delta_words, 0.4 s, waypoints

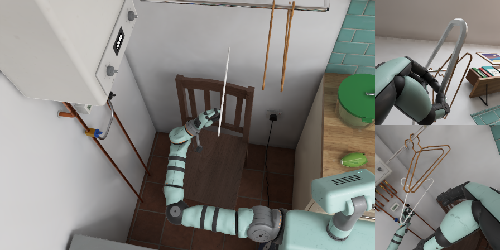R 478 930 484, -97 21 -16, -13 15 98, 81, tips 13 -10 103, 18 89 104, 3 90 105. L 6 1137 682, 93 3 36, -3 100 1, 0, tips 15 -30 90, 16 -45 92, 5 -37 53. Camera 2356, -10 87 49, 99 11 0

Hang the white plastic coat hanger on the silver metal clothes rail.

R right 0 tipaway 0 L right 7 up 160 away 26 tipaway 1 cw 1 tipright 1 open 1t502482489i504517486
